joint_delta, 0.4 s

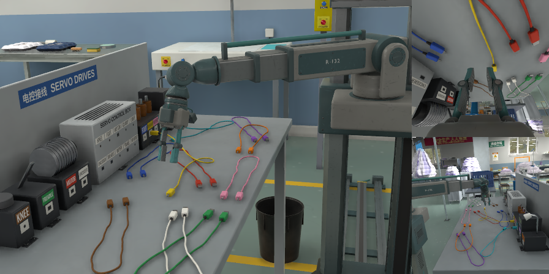R joints 57 89 78 84 16 -74 -49, 468 -542 79, 36 -8 -93, 20 98 0, 26. Torso joints 634. Base. Camera 1686 -49 537, -91 -29 -30, -29 96 -4

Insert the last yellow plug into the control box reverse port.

R448480514513520503443500
